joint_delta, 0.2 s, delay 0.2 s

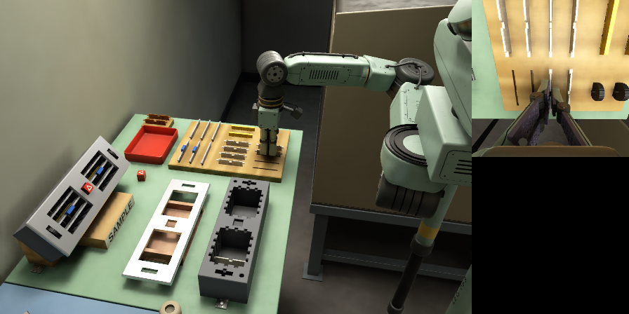R joints 100 98 -78 119 103 -97 20, 542 -264 25, 0 0 -100, 0 -100 0, 2. Torso joints 585. Base. Camera 428 666 706, 18 -78 -61, -98 -21 -2

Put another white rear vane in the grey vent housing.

R494521534488534479504498 B500500500
